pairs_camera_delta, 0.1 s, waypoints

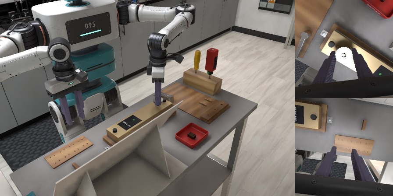R -256 71 892, 2 83 56, -71 40 -58, 40. L 46 4 1079, 2 83 55, -5 55 -83, 43. Base. Camera 696, -2 -83 -55

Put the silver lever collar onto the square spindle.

R: position x=+0 y=+0 z=+0 rotation rx=+0.1 ry=-0.1 rz=+0.2 | L: position x=+0 y=+2 z=+1 rotation rx=-0.1 ry=-0.3 rz=-0.3 grip=-10 | base forward=-1 left=+0 turn_left=+0.0
